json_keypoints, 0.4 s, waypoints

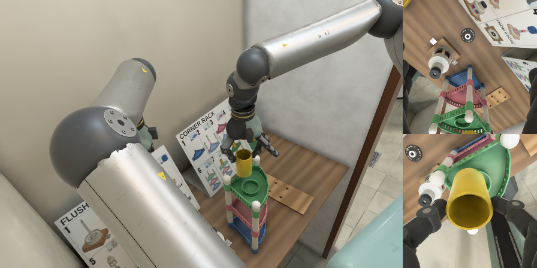R 506 -41 357, 1 0 -100, -37 -93 0, 43, tips 0 -32 145, 23 85 142, 0 29 147, -23 89 140. L 632 204 377, -1 0 -100, 85 -52 -1, 126, tips 0 76 145, 23 -74 147, 0 -74 147, -23 -74 147. Base. Camera 80 309 916, 68 -36 -64, -55 -83 -12
{"right": {"points": [505.1, -41.2, 477.2, 517.5, -11.6, 357.4, 494.3, -70.3, 357.1], "thumb": [0.0, -32.1, 144.7], "index": [23.0, 84.6, 141.7], "middle": [0.0, 28.8, 146.8], "ring": [-23.0, 89.0, 140.0]}, "left": {"points": [633.1, 204.0, 496.6, 694.2, 165.7, 376.0, 569.8, 242.3, 377.2], "thumb": [0.0, 75.7, 144.9], "index": [23.0, -74.1, 146.5], "middle": [0.0, -74.1, 146.5], "ring": [-23.0, -74.1, 146.5]}, "base": [0.0, 0.0, 0.000]}

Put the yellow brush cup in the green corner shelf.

{"right": {"points": [479.6, -44.7, 442.3, 488.6, -22.4, 322.4, 469.9, -66.7, 322.3], "thumb": [0.0, -25.6, 143.8], "index": [23.0, 82.4, 143.3], "middle": [0.0, 20.1, 144.7], "ring": [-23.0, 90.0, 138.9]}, "left": {"points": [634.0, 203.8, 496.2, 695.1, 165.6, 375.6, 570.6, 242.2, 376.8]}, "base": [0.0, -0.1, 0.000]}
